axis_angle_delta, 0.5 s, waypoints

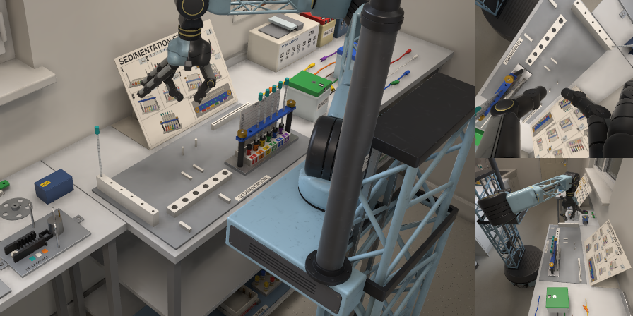R 589 -82 1057, 0 1 -100, 78 63 0, 27, tips 0 -26 176, 30 125 157, 0 24 178, -30 124 157. Camera -420 969 1952, 49 -63 -60, -76 -65 6

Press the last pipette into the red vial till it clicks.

position: 9.5 17.7 -0.7; rotation: -0.01 -0.02 1.00 16.1; gripper: 2.7; thumb: 0.0 0.0 0.0; index: 0.0 0.0 0.1; middle: 0.0 0.1 0.0; ring: 0.0 0.0 0.0
